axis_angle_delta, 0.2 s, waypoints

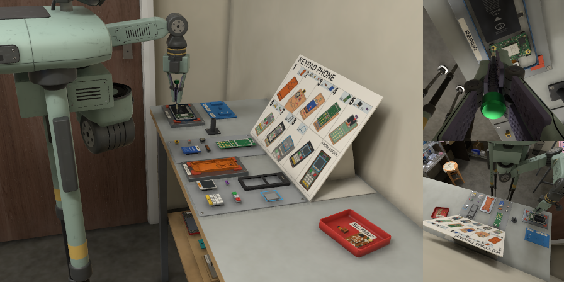R 527 284 937, 0 0 -100, 86 -51 0, 6. Base. Camera 26 -1025 1420, 40 81 -42, 90 -43 3

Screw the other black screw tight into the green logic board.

position: 0.4 -0.1 0.0; rotation: 0.00 0.00 1.00 30.5; gripper: 0.0
base: 0.0 0.0 0.0
